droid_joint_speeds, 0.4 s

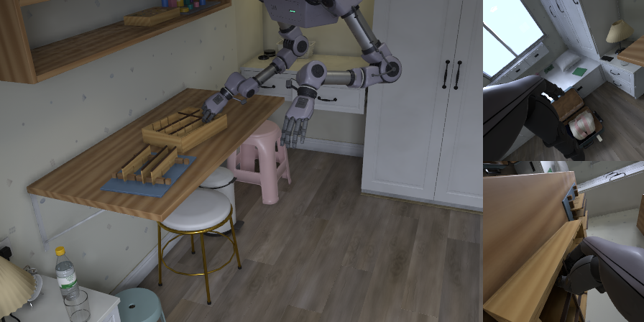R joints -36 0 101 -23 -17 -24, 286 -320 935, 31 -53 -79, 86 51 0, 0, tips 15 40 124, 21 55 126, 5 54 125, -11 40 60, -27 36 54. L joints -34 20 134 -10 -68 49, 306 367 1099, 7 -2 -100, -86 -51 -5, 96, tips 15 12 123, 26 -105 124, 5 -106 125, -16 -106 122, -40 -102 103. Torso joints 707. Base. Camera 1187 1591 1757, -44 -78 -44, -86 51 -4

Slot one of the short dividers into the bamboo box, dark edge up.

[0.00, 0.00, 0.01, 0.01, 0.00, -0.01, 0.97, -0.008, -0.051, 0.016, 0.003, 0.031, 0.011, 0.000, 0.026, 0.011, 0.000, 0.000, 0.000, 0.000, 0.000, 0.000, 0.00, 0.00, 0.00, 0.00, 0.00, 0.00, 0.00, 0.000, 0.000, 0.000, 0.000, 0.000, 0.000, 0.000, 0.000, 0.000, 0.000, 0.000, 0.000, 0.000, 0.000, 0.000, 0.000, 0.000, 0.000, 0.000]
